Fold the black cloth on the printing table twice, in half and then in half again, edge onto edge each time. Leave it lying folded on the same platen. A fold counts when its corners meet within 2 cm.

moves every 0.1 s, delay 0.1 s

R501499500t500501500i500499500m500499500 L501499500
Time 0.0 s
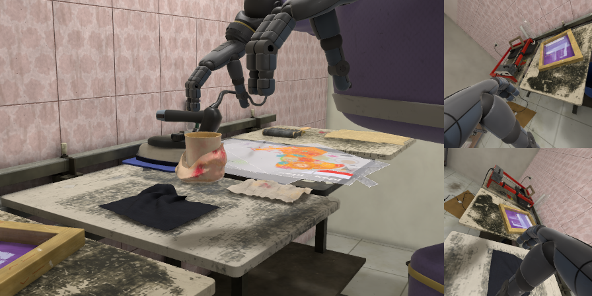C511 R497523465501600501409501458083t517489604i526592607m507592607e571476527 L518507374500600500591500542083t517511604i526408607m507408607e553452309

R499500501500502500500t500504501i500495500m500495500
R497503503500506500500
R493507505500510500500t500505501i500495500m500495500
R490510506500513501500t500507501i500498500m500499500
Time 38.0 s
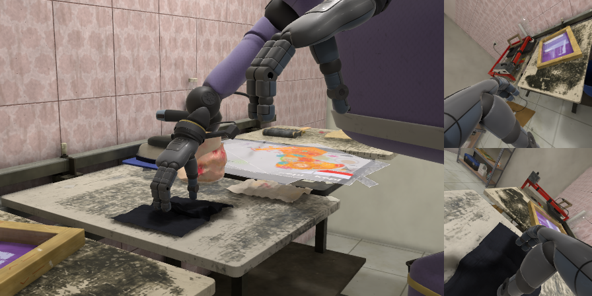C511 R478569468499600498441498419067t517500606i526582607m507582607e535478523 L518513374500600500591500542083t517511604i526408607m507408607e572495319

R503504497t500505500i500495500m500495500
R502505498t500504500i500495500m500495500
R502506499t500505500i500498500m500499500
R502507499t500511500i500494500m500497500
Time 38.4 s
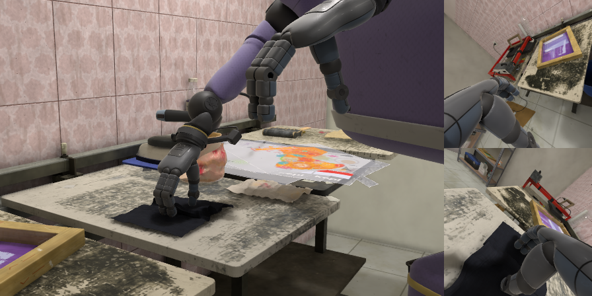C511 R479572468499600499441498419053t517507606i526575607m507575607e536481522 L518513374500600500591500542083t517511604i526408607m507408607e572495319

R501506499t500503500i500497500m500499500
R501506500t500497500i500499500m500499500
R501507500
Rt499496500
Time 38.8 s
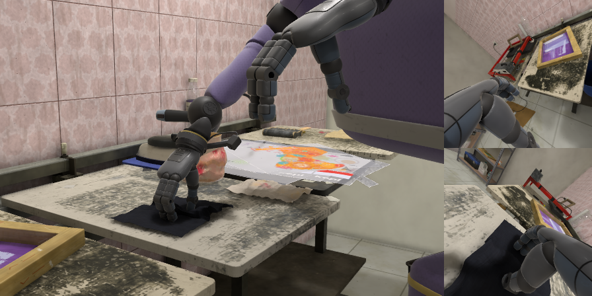C511 R478574467499600498441498419050t518508606i526574607m507574607e536483520 L518513374500600500591500542083t517511604i526408607m507408607e572495319

R504507501t498497500
Rt498497500
Rt497497500
Rt497491500i500506500m500506500
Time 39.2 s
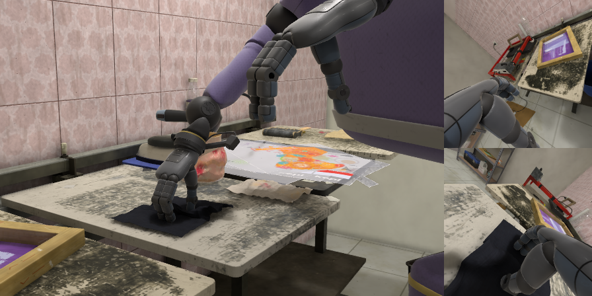C511 R478574467499600499441499420051t519507605i526574607m507574607e535483520 L518514374500600500591500542083t517511604i526408607m507408607e572495319

Rt497480498i500517500m500520499
Rt496475496i500517500m500522499
Rt497475492m500513499
R506505501t498483492i500505500
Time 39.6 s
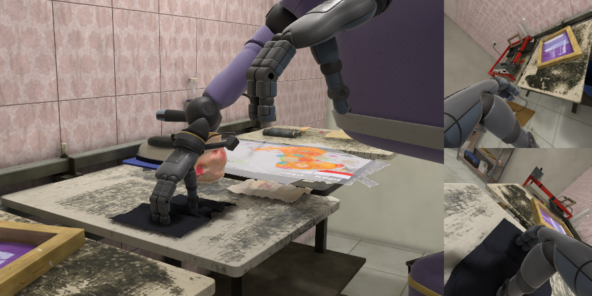C511 R478574468499600499441498419083t515486603i526591606m507591606e535483520 L518514374500600500591500542083t517511604i526408607m507408607e572495319

Rt500491494i500502500
Rt503504502m500502500
Rt502510505
Rt501510505m500501500
